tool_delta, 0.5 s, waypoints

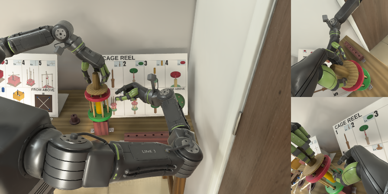R -107 637 861, -94 34 -6, -7 1 100, 13, tips 15 28 124, 15 68 126, 6 44 74, -10 40 66, -22 39 60. L -192 564 855, -1 100 0, -99 -1 12, 36, tips 15 -22 125, 24 -72 125, 6 -72 126, -10 -40 66, -21 -39 59. Base. Camera 836, 1 60 80, 100 -1 0

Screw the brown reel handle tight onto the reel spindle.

R499500499500500500501t500500500i501500500m500500500l500500500 L500499501501500390499t500500500i500499500m500500500r500500500l500500500 B500500500
